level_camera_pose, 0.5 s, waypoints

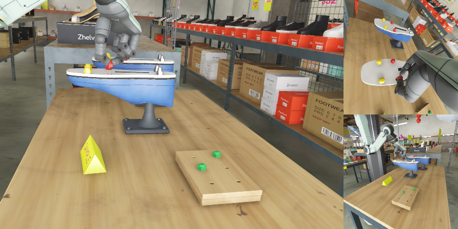R -142 120 780, -11 99 -10, 48 14 87, 4, tips 22 39 129, 24 69 131, 8 54 76, -14 52 67. Base. Camera 297, 2 29 96, 100 -6 0
R464530445489599490548514587004t500500500i500500500m500500500r500500500 B500500500

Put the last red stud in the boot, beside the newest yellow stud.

R464533445489599490548514587000t500506498i501494497
